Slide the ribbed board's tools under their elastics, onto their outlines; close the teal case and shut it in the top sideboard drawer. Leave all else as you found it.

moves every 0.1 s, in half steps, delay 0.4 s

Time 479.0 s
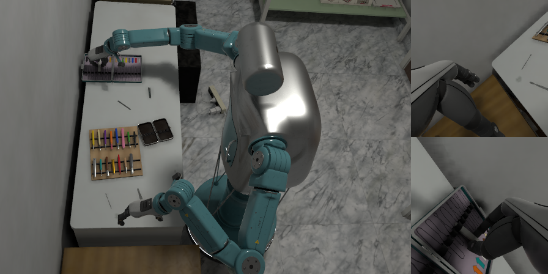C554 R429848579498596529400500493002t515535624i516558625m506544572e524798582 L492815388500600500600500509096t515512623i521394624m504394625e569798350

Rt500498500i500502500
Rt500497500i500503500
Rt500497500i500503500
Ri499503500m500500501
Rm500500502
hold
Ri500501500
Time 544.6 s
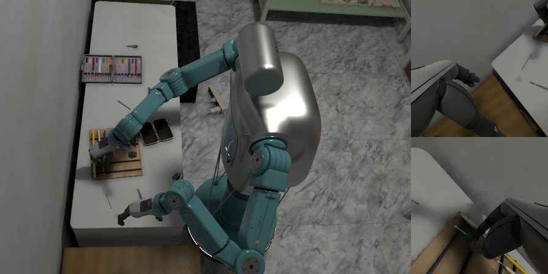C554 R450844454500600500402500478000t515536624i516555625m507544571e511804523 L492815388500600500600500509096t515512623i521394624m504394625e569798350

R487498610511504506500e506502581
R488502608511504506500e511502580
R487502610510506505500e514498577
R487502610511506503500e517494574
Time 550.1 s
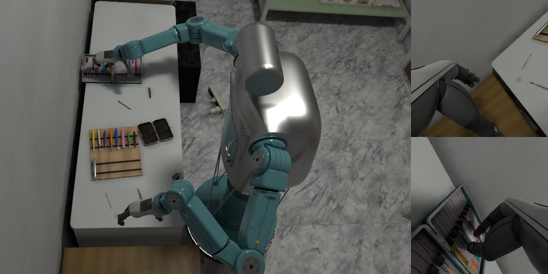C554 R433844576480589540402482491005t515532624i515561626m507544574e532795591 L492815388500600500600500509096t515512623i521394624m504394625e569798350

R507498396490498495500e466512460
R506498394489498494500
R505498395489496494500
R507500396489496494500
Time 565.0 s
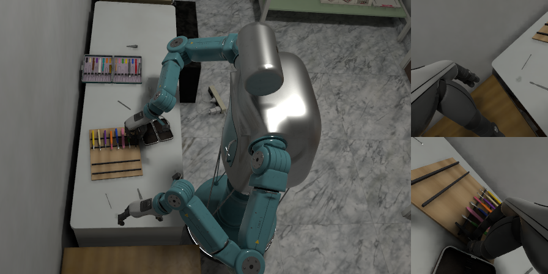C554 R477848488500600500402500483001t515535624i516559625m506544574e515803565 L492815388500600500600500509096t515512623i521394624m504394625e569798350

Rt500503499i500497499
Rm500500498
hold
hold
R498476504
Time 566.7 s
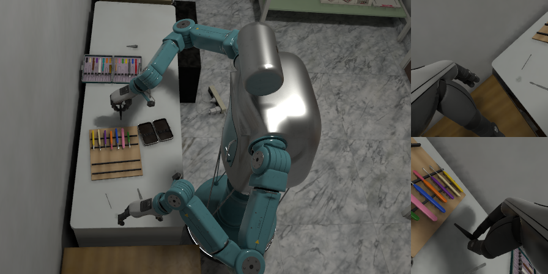C554 R458840517493599512401495484000t515536624i516558625m507544571e519793580 L492815388500600500600500509096t515512623i521394624m504394625e569798350

R442500588512502508500
R441500589512502508500
R441502589510502508500
R444502590510500508500e497488503
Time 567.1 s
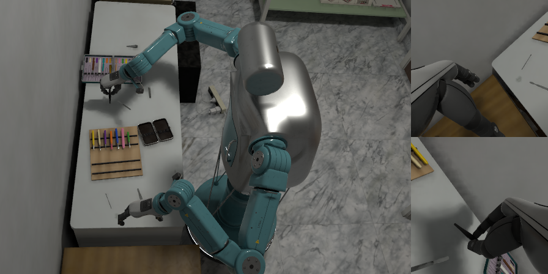C554 R447840534489598519402492485000t515536624i516558625m507544571e522788586 L492815388500600500600500509096t515512623i521394624m504394625e569797350

R444500590512500508500
R442500588512502508500
R444502584510502508500
R453502573510502508500
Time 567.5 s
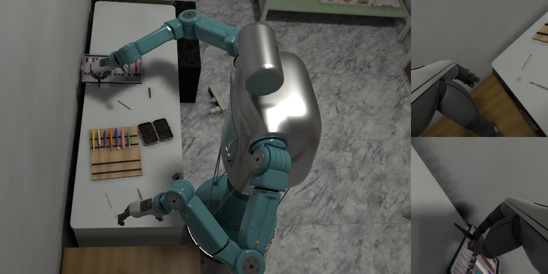C554 R433840554484595527402488485000t515536624i516558625m507544571e523787588 L492815388500600500600500509096t515512623i521394624m504394625e569797350

R462504556508500506500
R476520527506500503500
R490534504
R497532494
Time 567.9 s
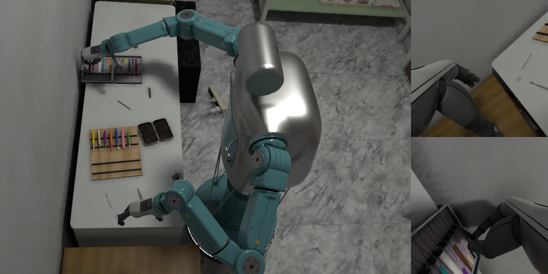C554 R419840575480591536402484485000t515536624i516558625m507544571e521785586 L492815388500600500600500509096t515512623i521394624m504394625e569797350

R497524494
R499514496
hold
hold
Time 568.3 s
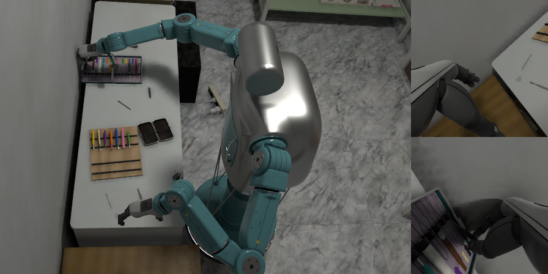C554 R415845581478589539403483485000t515536624i516558625m507543571e518787581 L492815388500600500600500509096t515512623i521394624m504394625e569797350

R497502497
R495500494499498499500
R496500490
R496500484
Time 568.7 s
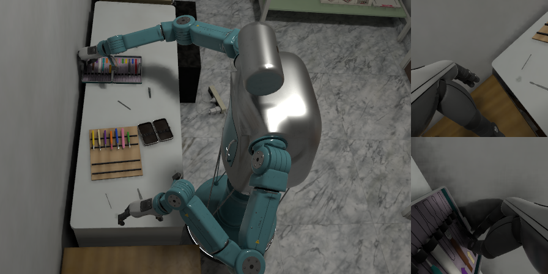C554 R415847580478589539403482485000t515536624i516558625m507543570e518789580 L492815388500600500600500509096t515512623i521394624m504394625e569797350

R498502480
R498500477
R498500480
R498500483
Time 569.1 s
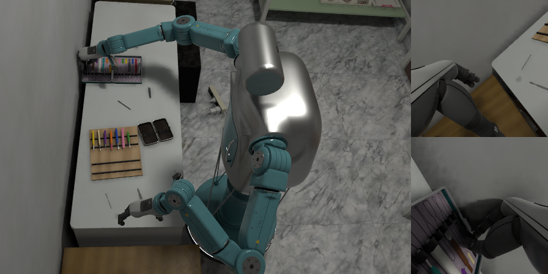C554 R415847580477590538403482484000t515536624i516558625m507543570e518789580 L492815388500600500600500509096t515512623i521394624m504394625e569797350

R498500486
hold
hold
R500500500500500500500
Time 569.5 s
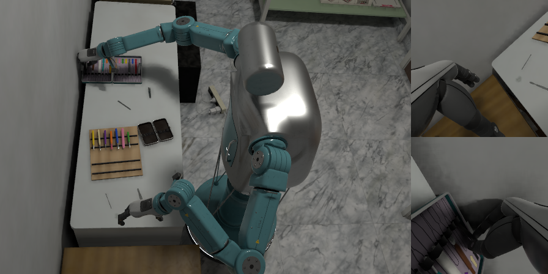C554 R415847577478590538403482484000t515536624i516558625m507543570e518789580 L492815388500600500600500509096t515512623i521394624m504394625e569797350

hold
hold
R499500499
R500500500500500500500
hold
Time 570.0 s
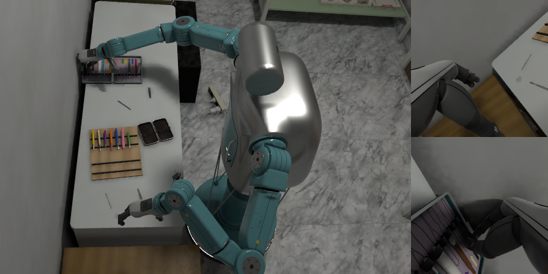C554 R415847577477590538403482484000t515536624i516558625m507543570e518789580 L492815388500600500600500509096t515512623i521394624m504394625e569797350

hold
hold
Rt501502500
Rt500501500i500499500
Rt500499500i500501500m500500499
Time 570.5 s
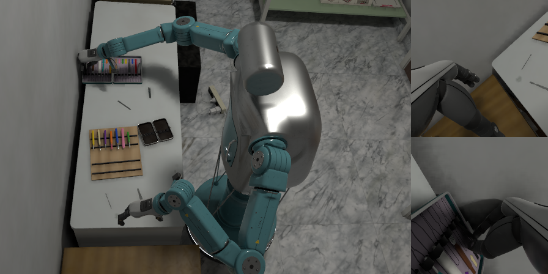C554 R415847577477589539403482484000t515536624i516558625m507543570e518790580 L492815388500600500600500509096t515512623i521394624m504394625e569797350

Rm500500499
Rt500498500i500502500m500499500
Rt500498500i500503500m500500501
Rt500497500i499504500
Rt500497500m500501502
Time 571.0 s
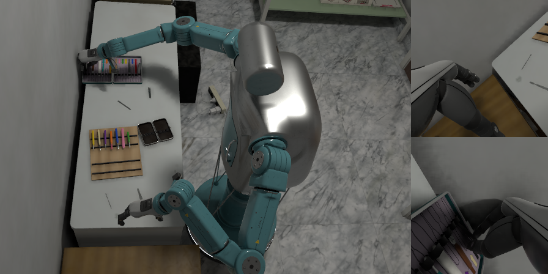C554 R415847577477589539403482484001t515535625i516559626m507543570e518790580 L492815388500600500600500509096t515512623i521394624m504394625e569797350

hold
Rm500500502
Ri500501500m499500502
hold
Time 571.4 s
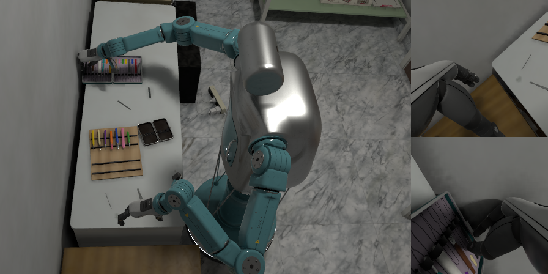C554 R415847577477589539403482484004t515533625i516561626m507543570e518789580 L492815388500600500600500509096t515512623i521394624m504394625e569797350

Rm499501502
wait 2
R502468485500498497500t500501500i499500500m500501502
R507440469t500503499i500498499m500501501
R522446447496498496500m500501499
R539472430490498492500i500498500
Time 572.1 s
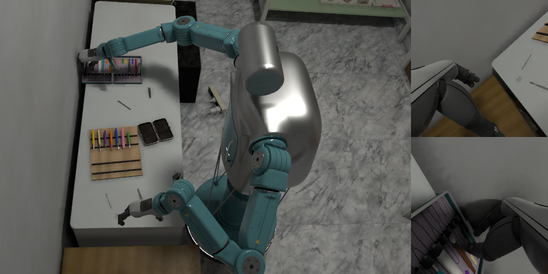C554 R416847577477589539403482484007t515531625i516562625m506543573e518790580 L492815388500600500600500509096t515512623i521394624m504394625e569797350

R550488419488498492500m500500498
R555496412488496492500t500498501i500502501m500500502
R556500408488496490500t500500501i500500499m500500501e504500504
R555498406488496490500t500499501i500499500m500500502e499498499
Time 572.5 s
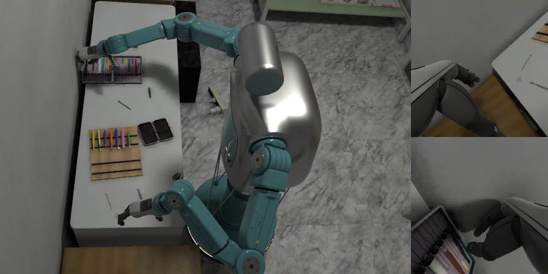C554 R418839571478590537403483483004t515533624i516561625m506543573e519786583 L492815388500600500600500509096t515512623i521394624m504394625e569797350

R555498406488496492500i500499500e496504493
R556498408488496492500i500499500e493508490
R556498408488496490500
R556500408488496490500
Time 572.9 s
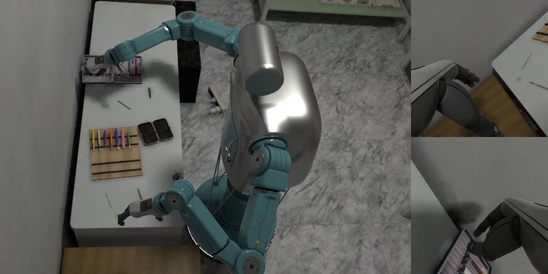C554 R428837555481594530403486482005t515533624i516561625m506544573e521787585 L492815388500600500600500509096t515512623i521394624m504394625e569797350

R556498408488496492500i500501501
R555498409488498492500
R555500409489498491500
R554500408489496491500e479512462
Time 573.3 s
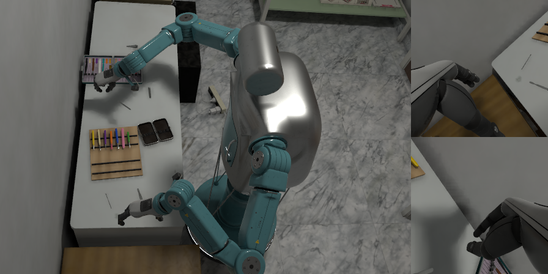C554 R442837532488597520402492480004t515533625i516560625m506544574e520788583 L492815388500600500600500509096t515512623i521394624m504394625e569798350

R555498406486496491500e479512459
R554498410488496492500e482516457
R549500423490496492500e485516460
R537500439492496494500
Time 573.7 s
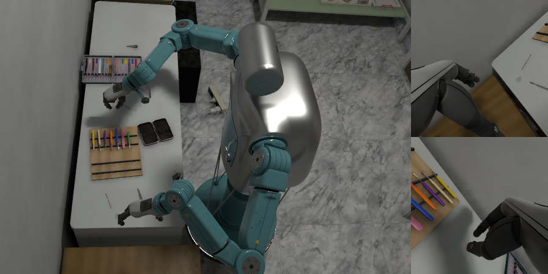C554 R455837512493599511402495478005t515533625i516561626m506544574e517792577 L492815388500600500600500509096t515512623i521394624m504394625e569797350

R520500465
hold
hold
hold
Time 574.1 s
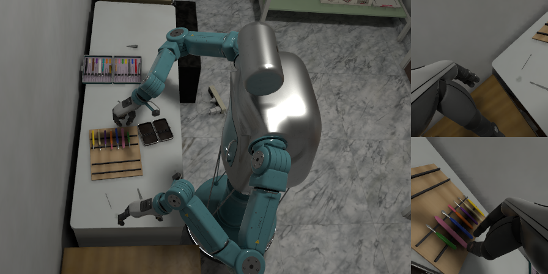C554 R467836493498600502403499476005t515533625i516561626m506544574e513795568 L492815388500600500600500509096t515512623i521394624m504394625e569797350

R503518497
R509536495500502500500
R509538495
R507530496
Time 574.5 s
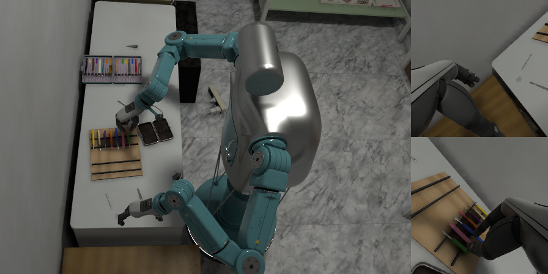C554 R469836488500600500403500475005t515533625i516561626m506544574e512796565 L492815388500600500600500509096t515512623i521394624m504394625e569797350

R504522499
R506518500
R507510502
R510502502
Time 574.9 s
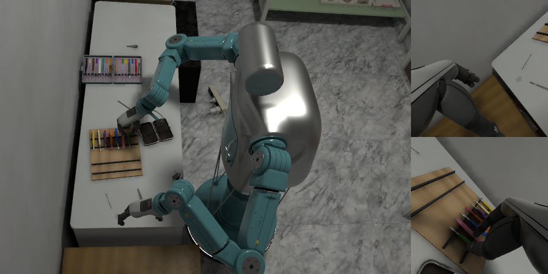C554 R471843487500600500403500476005t515533625i516561626m506544574e513799565 L492815388500600500600500509096t515512623i521394624m504394625e569797350

R510500502
R507502502
R499502501
R493504498
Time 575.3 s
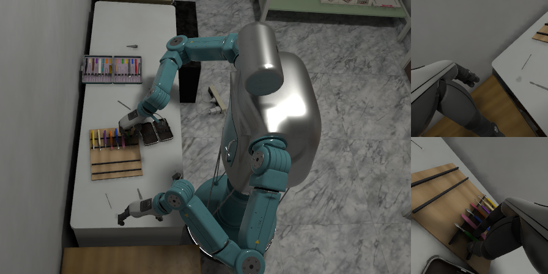C554 R472846487500600500403500476005t515533625i516561626m506544574e514801565 L492815388500600500600500509096t515512623i521394624m504394625e569797350

R492506497
R496508498
R500508500
R500504500
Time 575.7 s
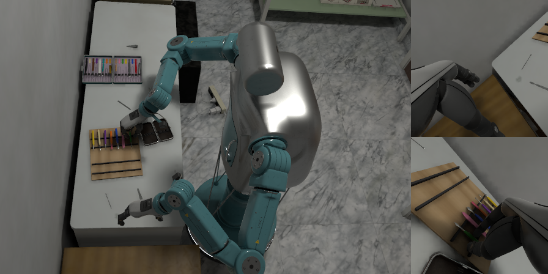C554 R473846488500600500403500476005t515533625i516561626m506544574e515802565 L492815388500600500600500509096t515512623i521394624m504394625e569797350

hold
hold
Rt500506500i500493500
hold
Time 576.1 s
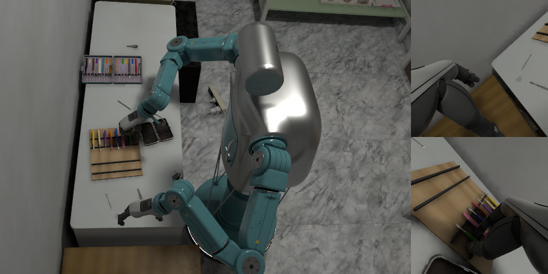C554 R472848487500600500403500476005t515533625i516561626m506544574e515802565 L492815388500600500600500509096t515512623i521394624m504394625e569797350

Rt500506499i501492499
Rt500504500i501494499
Rt500503499m500500499
hold
Ri500496499m500500498
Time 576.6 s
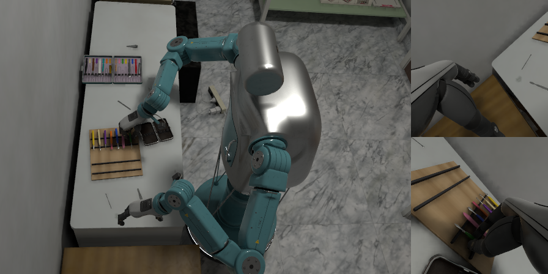C554 R472848487500600500403500476000t515537625i516556626m506544574e515802565 L492815388500600500600500509096t515512623i521394624m504394625e569797350

hold
hold
R500476506
R498454515500502500500
